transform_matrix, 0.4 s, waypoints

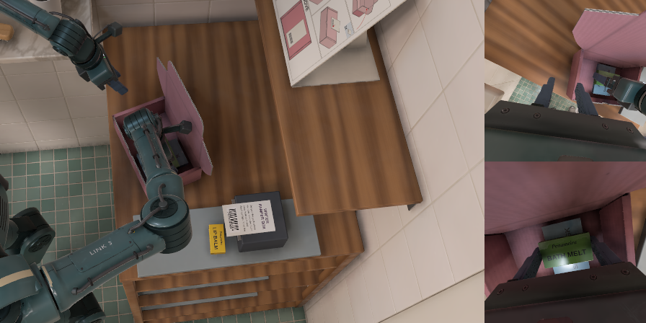R 513 -1 792, 26 -4 -97, -18 -98 -1, 89. L 500 179 897, 38 -20 -90, -19 -97 14, 40. Base. Camera 176 -526 2156, 32 27 -91, 80 -59 11
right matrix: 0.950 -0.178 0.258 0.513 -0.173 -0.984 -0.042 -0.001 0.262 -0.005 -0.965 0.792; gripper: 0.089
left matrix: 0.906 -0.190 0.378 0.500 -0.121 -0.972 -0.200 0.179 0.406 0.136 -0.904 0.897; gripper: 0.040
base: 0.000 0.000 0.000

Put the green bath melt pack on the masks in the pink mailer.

right matrix: 0.949 -0.178 0.259 0.512 -0.173 -0.984 -0.041 -0.002 0.262 -0.006 -0.965 0.792; gripper: 0.105
left matrix: 0.906 -0.190 0.378 0.501 -0.120 -0.972 -0.200 0.179 0.406 0.136 -0.904 0.897
